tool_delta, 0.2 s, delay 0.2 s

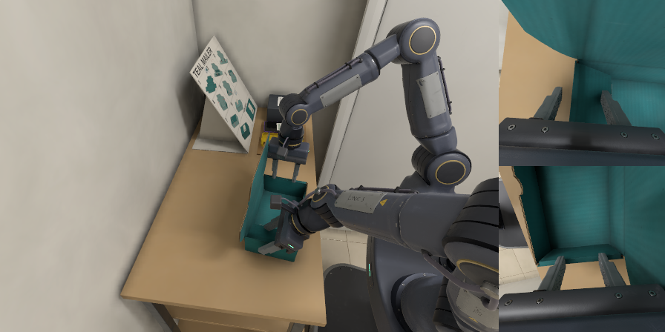R 110 596 567, -3 99 -10, -96 0 27, 51. L 46 615 362, -56 82 15, 25 -1 97, 60. Base. Camera 680, 0 70 72, 100 0 0

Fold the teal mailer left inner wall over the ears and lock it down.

R499499510500500500499 L486494521500500501466 B500500500
